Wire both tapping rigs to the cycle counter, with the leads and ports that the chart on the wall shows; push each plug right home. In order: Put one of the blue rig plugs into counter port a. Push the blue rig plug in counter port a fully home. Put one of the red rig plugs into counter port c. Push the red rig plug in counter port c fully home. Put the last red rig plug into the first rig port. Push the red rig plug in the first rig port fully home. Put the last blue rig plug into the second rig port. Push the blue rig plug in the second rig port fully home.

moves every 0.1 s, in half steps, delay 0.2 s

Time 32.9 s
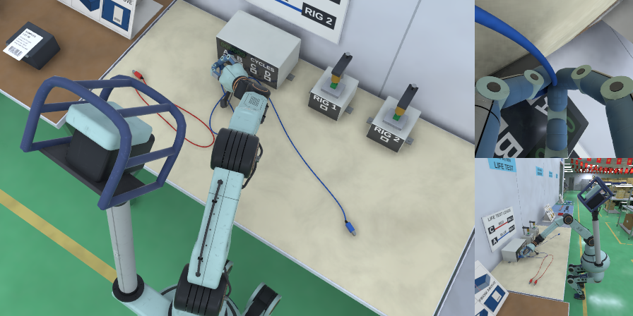C563 R481828502455539580453413516002t500490647i508505644m496506642e497754381

Rt500491498m488503505
Rt500491501m486502505
R501500502t500495502m484501505
Rt500499502m498500500
Rt500502501m506499498
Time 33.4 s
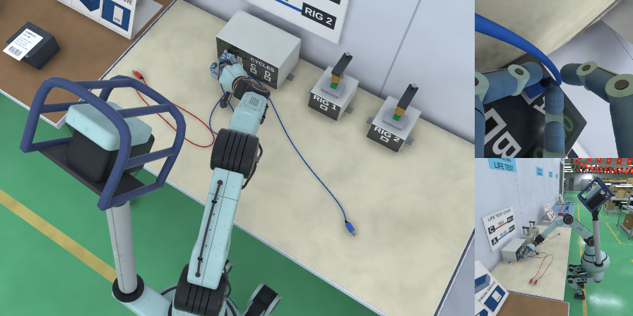C563 R481827502455539580453413516023t500477645i513508646m481509649e497754381

Rm509499497
Rt500502500
hold
hold
hold
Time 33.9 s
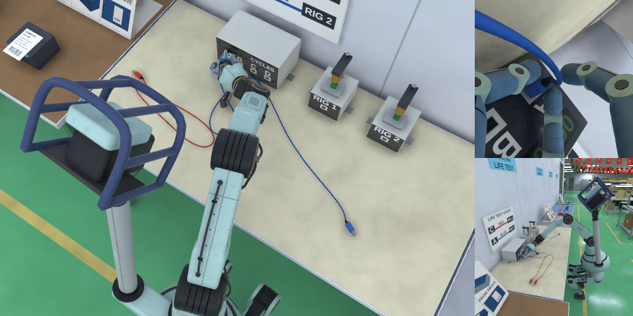C563 R481827502455539580453413516019t500479647i513508646m486508647e497754381

hold
R500502500
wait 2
Rm501500500
hold
R502498496m502500500
R507486478m502499500
R503472459502498496500m501499500
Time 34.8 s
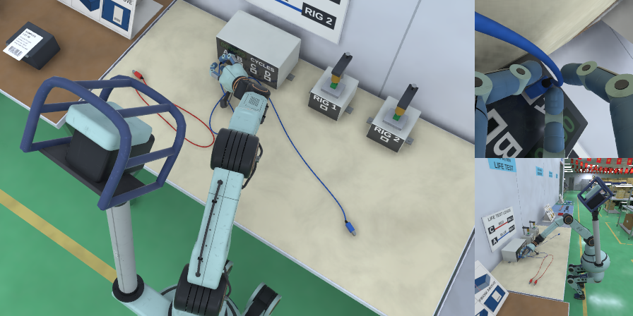C563 R482827501455539580453413516018t500479647i513508646m487508647e497754381

R462464453504490478500m499500500
R417466461505480458500
R393478479504472443500
R396490494505468441500
R412494503504468446500
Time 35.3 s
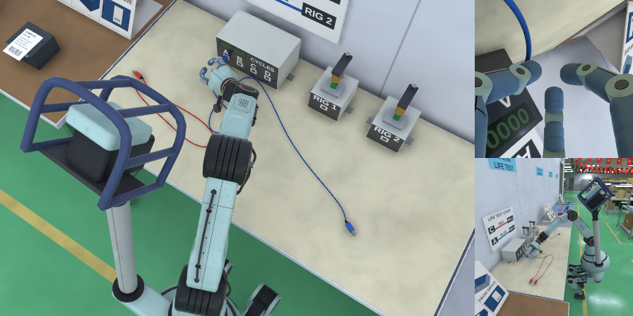C563 R468820492456548576430428506018t500479647i513508646m487508647e491744371

R429494503502472454500
R439494503504474461500
R443496503504472463500
R442498501502470464500
R436498503501468463500
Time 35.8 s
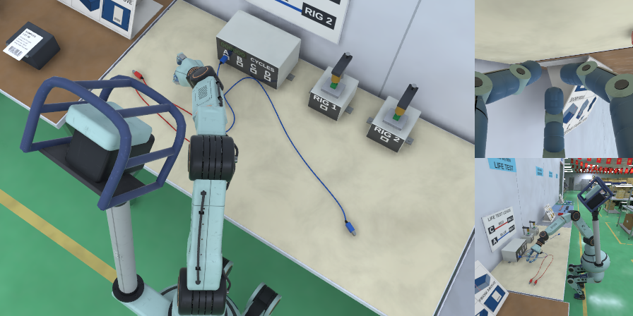C563 R448819492461564567409464481018t500479647i513508646m487508647e483744372

R426496503500464458500
R415496503501456453500
R400498504502450450500
R396504504500448451500
R410516504498456462500
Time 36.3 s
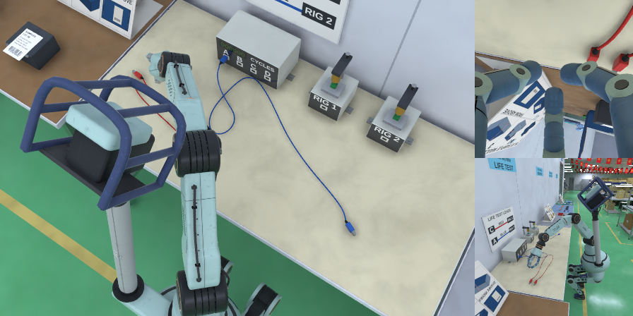C563 R427819493467578553415501447018t500479647i513507646m487508647e472749379

R432528504498470477500
R464532501499484488500
R488526501
R500514500
hold
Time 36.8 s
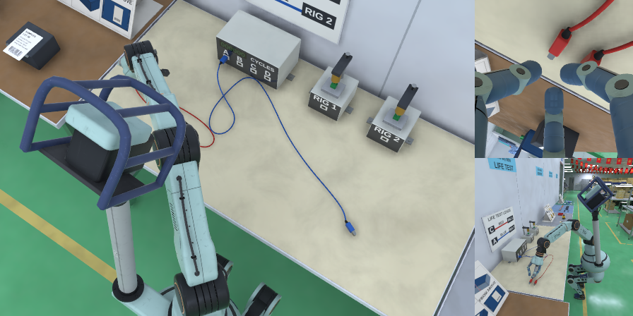C563 R412825494473585545432516428018t500479647i513507646m487508647e461758386

R502500499
hold
Rt500488500i491495498m508495499
Ri486492492m511493495
Rt500487500i486492492m511493495
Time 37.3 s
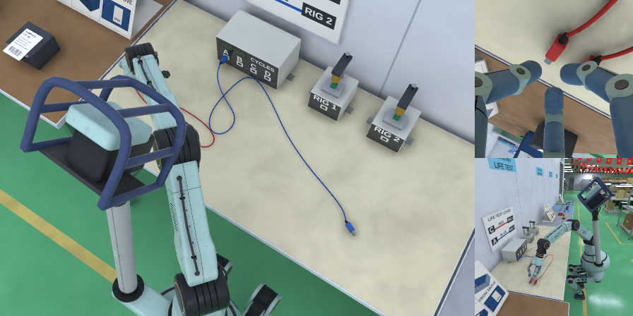C563 R412826493472585545432516428018t500476647i512507646m488507647e462758386

Rt500492500i490495493m507496496
hold
Ri492498495
hold
hold
hold
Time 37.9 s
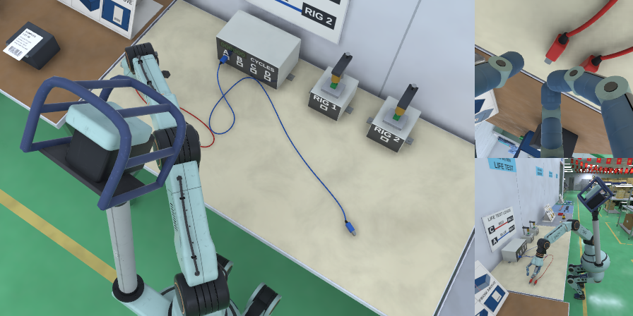C563 R412826494472585545432516428017t500462647i504500641m492501645e462758386

hold
R496512501
R493528500500498500500
R493542500
R496548498
R496538498
R499524498
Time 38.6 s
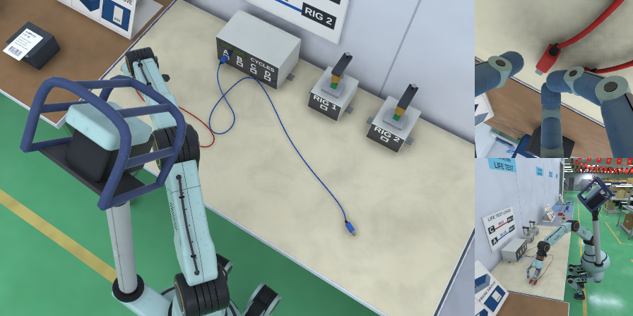C563 R411834493472585545433516428017t500462647i504500641m492501645e461760388

R500510500
Ri492498495
Ri487497492
Ri485498490
Rt500510500i490500496
Rt500507504i496501500
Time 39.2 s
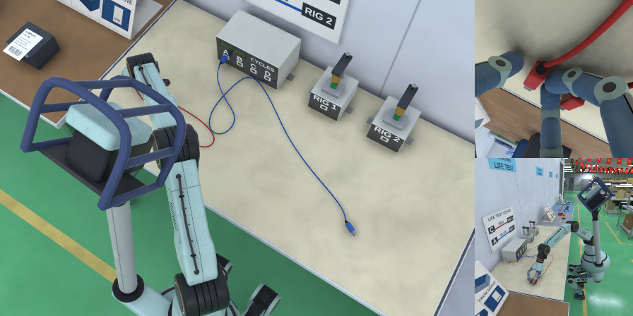C563 R411837493472585545433516428017t500462647i501499640m491501645e461761388

R500500500t500508503i490499493
Rt500508503i492499494
Rt500509502i494499495
Rt500510501i495499496
Rt500514498
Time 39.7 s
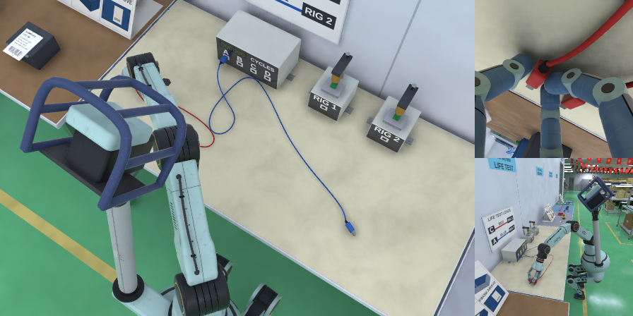C563 R411836494472585546433517428010t500472652i502499640m491501645e461760388

hold
hold
Ri494498496
hold
hold
R500480500498500501500
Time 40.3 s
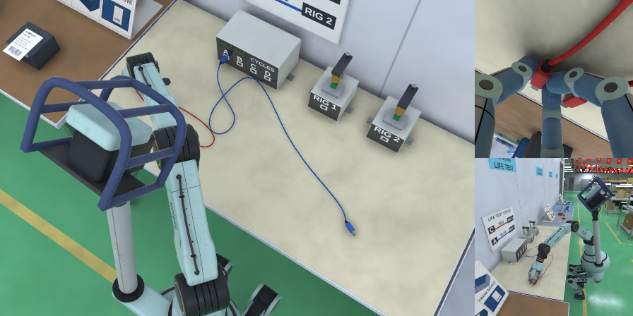C563 R411836494472584546433517428007t500476653i503500641m492502645e461760388

R510452498501502502500
R546436490504514512500t500509498
R587446478502530523500t500510498
R613458473501540533500t500511498i494496496
R615470469500544539500t500511498
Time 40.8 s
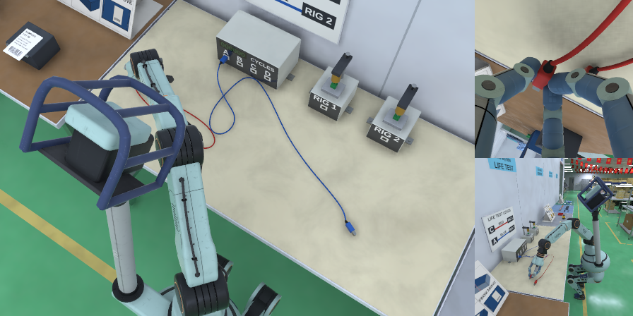C563 R421825491470581551424512436007t500478653i503502641m492504646e468751381

R605478473501542540500t500511498
R595482475500538539500t500511497
R580488481498532536500
R569490484497528531500
R560492485499526530500
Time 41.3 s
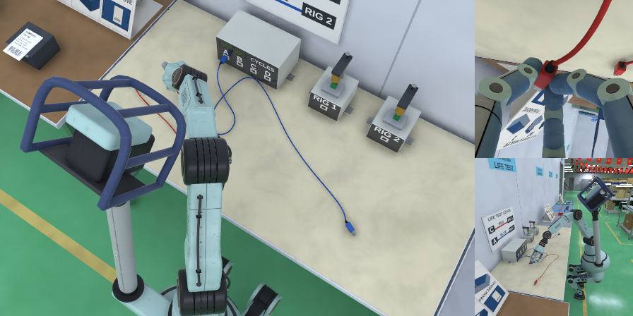C563 R447818485464568564407481468006t500480654i503503641m492505646e482739367

R560492485499526530500
R563496483497526534500
R568498482497526538500
R581498480498528546500
R593498476496532554500
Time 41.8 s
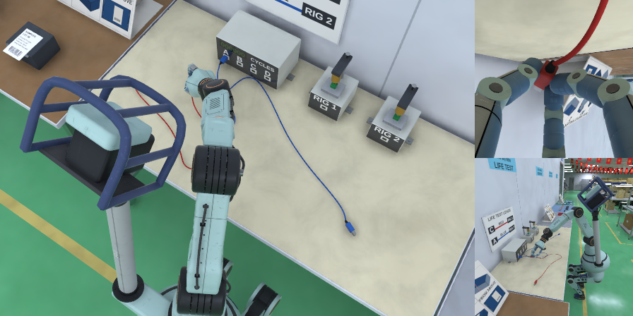C563 R464816480461558572413452491006t500480654i503503641m492505646e488736360

R605502473495534559500
R608506473496530561500
R615510473496528564500
R615512473495526562500
R615512473496520557500
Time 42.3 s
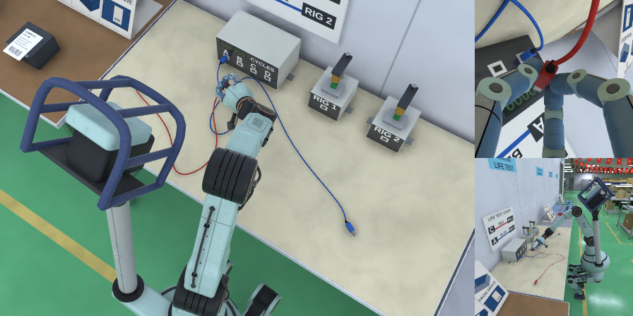C563 R493816473457537582452414514006t500480654i503504641m492505646e497737359

R613514477497516551500
R591518495497512541500
R561520514498508528500
R526516523
R505512521501502504500
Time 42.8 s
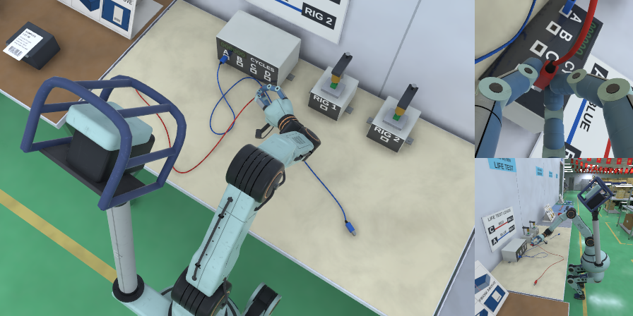C563 R518820470456522587494402521006t500480654i503503641m492505646e510746365

R496506512
R498502504500500500500
hold
hold
hold
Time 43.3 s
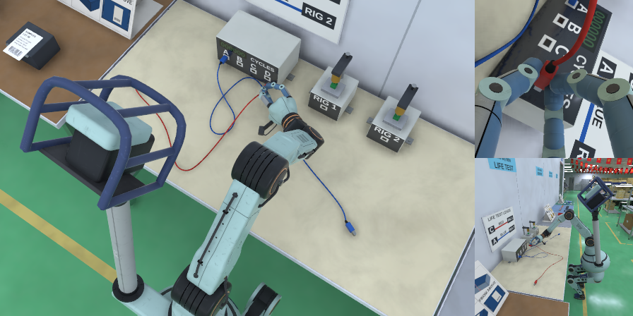C563 R519822473456521587496402521006t500480654i503504641m492505646e511748367

hold
hold
hold
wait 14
R489504508
R477506516
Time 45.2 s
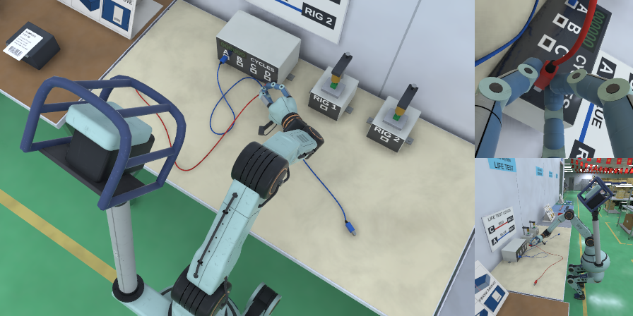C563 R519822473456521587496402521006t500480654i503504641m492505646e511748367

R462510526499498498500
R454514532500496497500
R451516534500496497500
R455516534
R468510532500498500500
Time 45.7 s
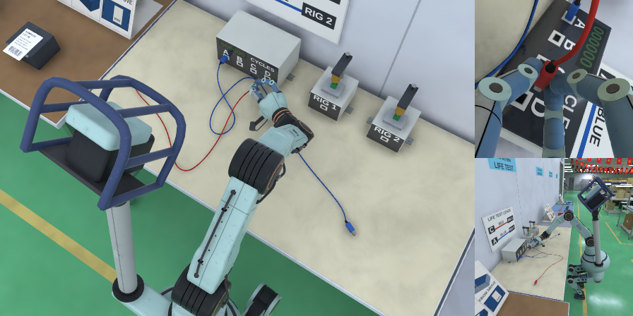C563 R509825480454522586494402521006t500480654i503504641m492505646e509750372

R483506529
R498504521
R502500513
R503500505
hold
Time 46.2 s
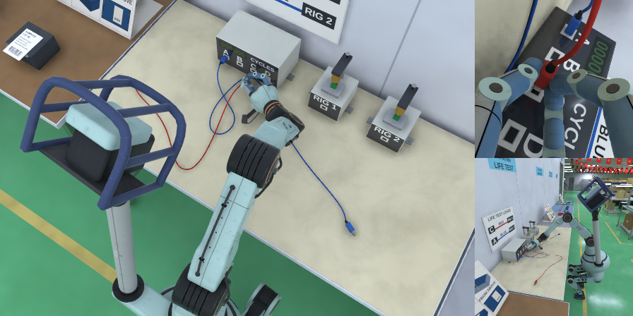C563 R505826487453522586494402521006t500480654i503504641m492505646e508753376

hold
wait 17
R501500502
R502500503
R503502505
R503502505
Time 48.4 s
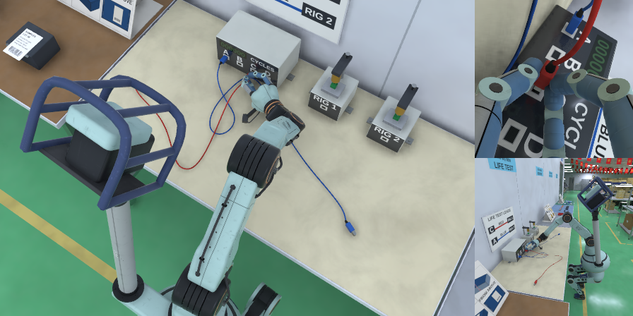C563 R505826487453522586494402521006t500480654i503504641m492505646e508754376

R503500505
R503498505
R503498505500502500500
R502500506500504500500
R501500504500506500500
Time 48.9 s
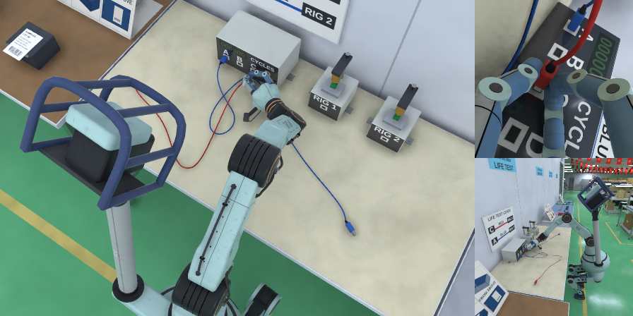C563 R506826488453522586494402521006t500480654i503504641m492505646e508755376

R502500503500506500500i490491492
R503500505500506500500
R505500507500506500500
R505500507
R505500507
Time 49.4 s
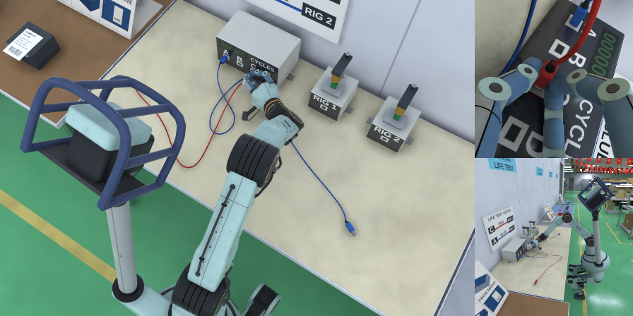C563 R507826489457522588495402521006t500480654i502503641m492504646e507754376

R503500505497502500500
R502498503493504500500
R500498503487508499500
R497496502486510498500
R498496501490506500500
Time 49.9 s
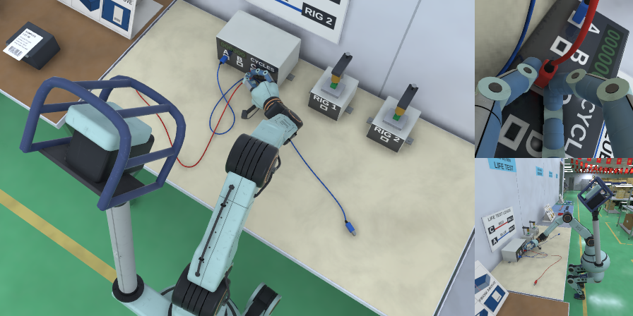C563 R507826490460525588495403525006t500479654i502503641m492504646e506752375

hold
R500500500
R500500500
Rt500496499i508505504m497502500
Rt500492499i510506504
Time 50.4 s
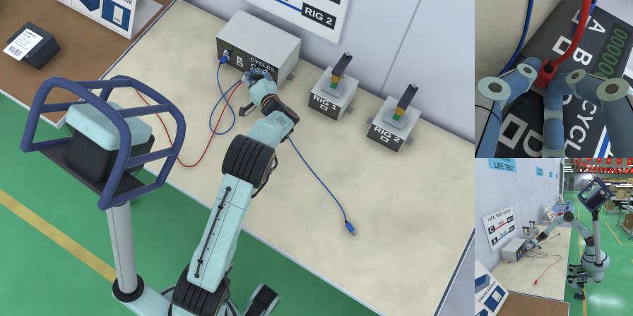C563 R507826490463530588496405531006t500479654i502503641m491504646e505751374

Rt500492498i510506504m496503500
Rt500491498i508505502m493504501
Rt500493500i504502501m491504502
Rt500496501i501501500m489505503
Rt500499501m488505504
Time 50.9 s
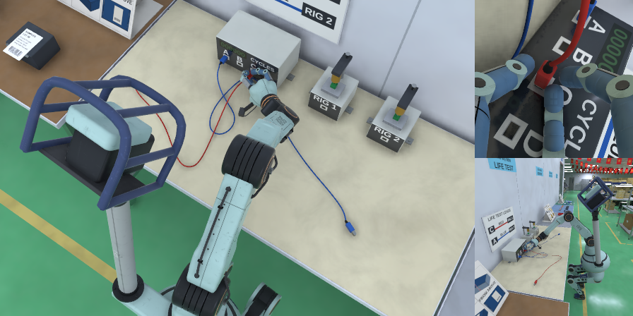C563 R507826490463530588496405531023t500469651i513509645m490506644e505750374

Rm488505505
Rm490504504
Rm491503504
Rm492502504
Rm493502504
Rm494502503
R502500503500498497500m494502502
R499500498501494492500m494502500
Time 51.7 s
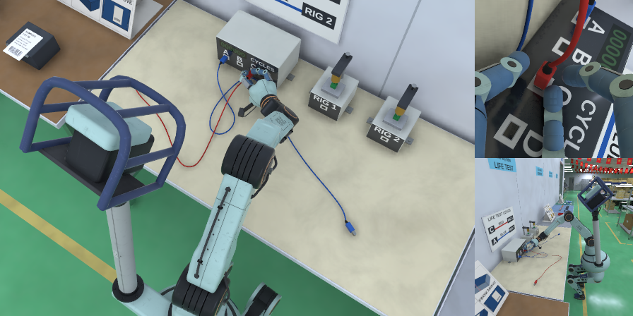C563 R506826490463530588496405531026t500467652i513510645m488506647e505750374

R494500495505488482500m495502499
R490502492507480471500m495503499
R488504489508474463500m500502498
R489504488508474463500t500506498i500499501m503500500
R490506490506476467500t500509496m504499500
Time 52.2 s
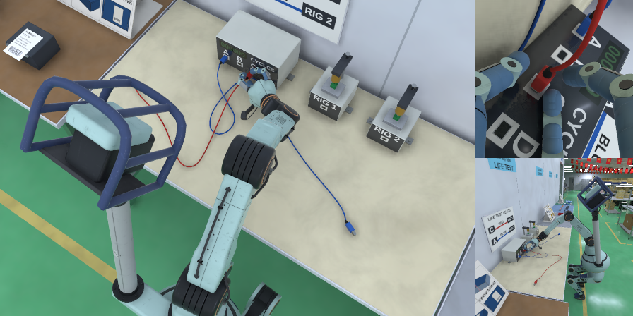C563 R505826488458534584473407524029t500467652i513510645m484508646e505750373

R493506493503484476500t500509496i500498501m503499501
R495504496502492486500t500506497
hold
Rm501499500
Rt500501499
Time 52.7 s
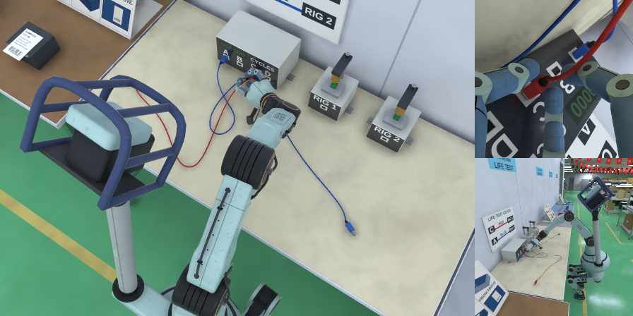C563 R503827486455540580453413516018t500478648i513508646m488507647e504749373

Rt500501499
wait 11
Rt500504500i497498500m503498500
Rt500515497i488493493m513493492
Rt500515497i487493493m513493492
Rt500516495i488493493m513492491
Rt500516494m512492491
Rt500517493m512491491
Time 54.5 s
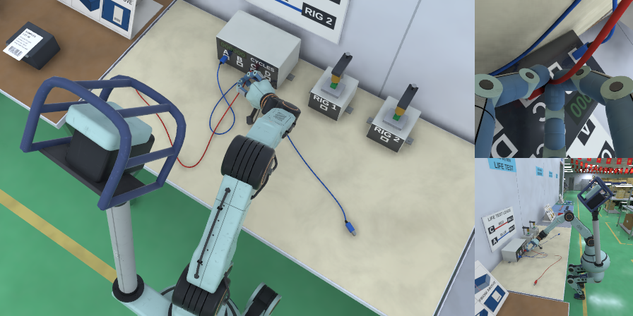C563 R503828486455540580453413517001t500488647i506504643m495504643e504749373

Rt500517492
hold
hold
R502500499
R504502499
R505502504
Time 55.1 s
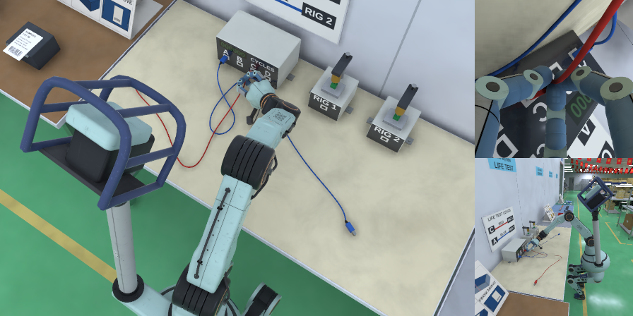C563 R503828486455540580453413517001t500490647i506505644m495505643e505749373

R505500507
R507500510
R508500511
R509500513
R510500515m511489490
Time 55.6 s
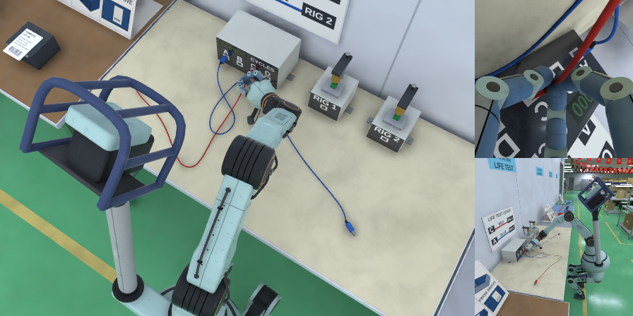C563 R503828486454540580453413516001t500490647i507506644m496506643e505750373

R511500516502500499500
R513500518
R511500516
R514500520
hold
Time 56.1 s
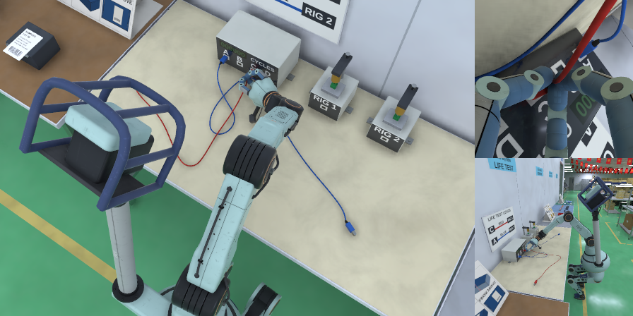C563 R504828488454540579453413516001t500491647i507506644m497506643e506752375

R510498518
R505498511
R500498503
R499498498
R498498497
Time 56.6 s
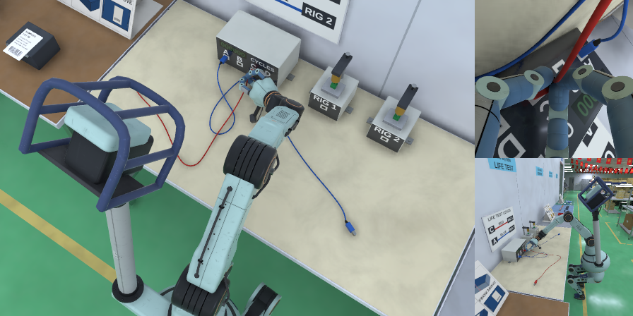C563 R505828488454540579453413516002t500491647i508506644m497507642e506751374

R498498497
hold
hold
Rt500493497i506502503m495499502
Rm492501503
R500500500t500493497m491502504
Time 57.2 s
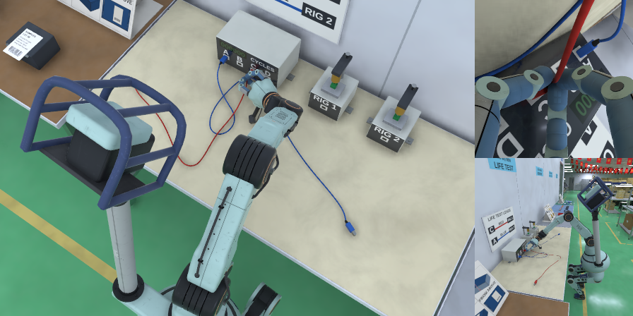C563 R504828487455539580453413516002t500490647i508506644m496506643e505750374

Rt500488500
Rt500493502m491503504
Rt500497503m486503505
Rt500501502m483503505
Rm481502505
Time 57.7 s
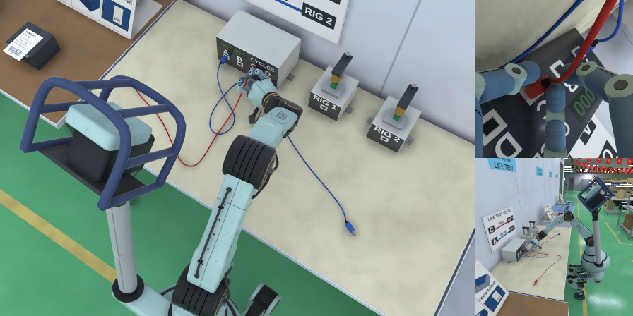C563 R504828487454539580453413516018t500476646i513508647m491508645e505750374

Rt500501500m500500499
Rt500501500m509499498
Rt500501500m511498497
Rt500501500
R500498497
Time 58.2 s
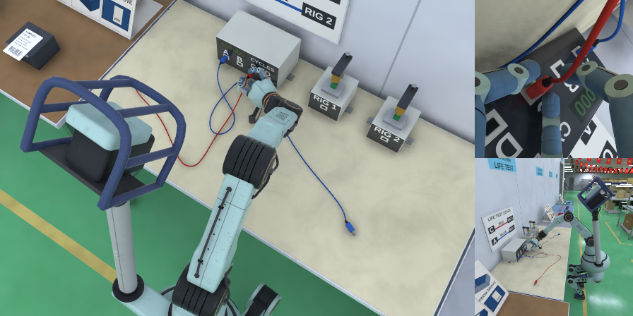C563 R504828487455539580453413516022t500478647i513508647m482509648e505751374

R505486479
R504474463500500497500
R469468458501494487500
R426468464502488474500
R397478482504482463500
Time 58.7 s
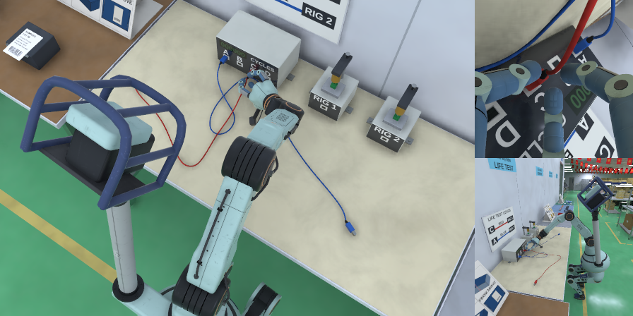C563 R504824482455540580451414515019t500479647i513508647m486508647e503745368

R387490498505478458500
R382494509505472451500
R383496511503470449500
R388494510505468451500
R399496509502468454500
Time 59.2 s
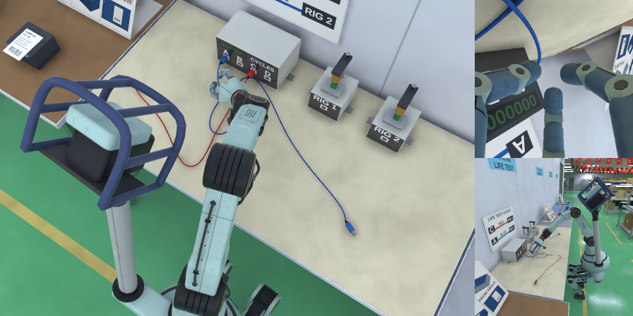C563 R476820479458554573421439500019t500479647i513508647m486508647e491738362

R414496509503472462500
R428496509504476468500
R431496506503476469500
R433498505499474471500
R429500506499472471500
